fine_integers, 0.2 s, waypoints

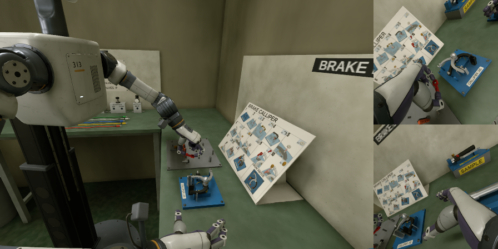R 538 -264 84, 18 91 -36, 98 -20 0, 96, tips 15 -12 123, 21 106 124, 4 106 125, -13 107 122, -28 104 102. L 498 22 88, 0 0 -100, -99 15 0, 20, tips 17 -22 107, 17 -71 108, 6 -45 63, -10 -42 56, -22 -42 51. Base. Camera 520 -575 474, -6 93 -37, 100 8 2
53792,-26421,8397,-16483,-13534,-11265,9600,1495,-1205,12306,2110,10567,12423,396,10635,12532,-1254,10671,12162,-2814,10438,10222,49814,2211,8837,20457,-23797,-25,2041,1691,-2222,10651,1716,-7072,10777,602,-4454,6300,-991,-4243,5595,-2168,-4180,5099,0,0,0

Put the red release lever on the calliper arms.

53785,-26422,8398,-16481,-13534,-11270,9600,1492,-1200,12307,2113,10562,12425,393,10631,12533,-1256,10666,12164,-2815,10434,10224,51209,-733,9137,22163,-22215,-21,526,1695,-2591,10533,1786,-6564,10613,602,-4456,6291,-1001,-4265,5562,-2095,-4095,5177,-4,-7,-1
